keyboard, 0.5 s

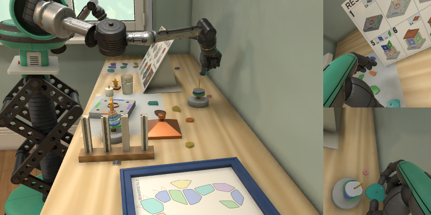R 181 327 1101, 0 100 0, 39 1 92, 19, tips 17 23 107, 17 69 108, 6 45 64, -10 42 58, -22 41 52. L -272 278 1595, -5 100 -2, -94 -5 -35, 96, tips 15 12 123, 21 -106 124, 4 -106 125, -13 -107 122, -28 -104 102. Base. Camera 1268, 0 40 92, 100 0 0

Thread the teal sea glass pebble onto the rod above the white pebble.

R> a9 f10 w17 x15
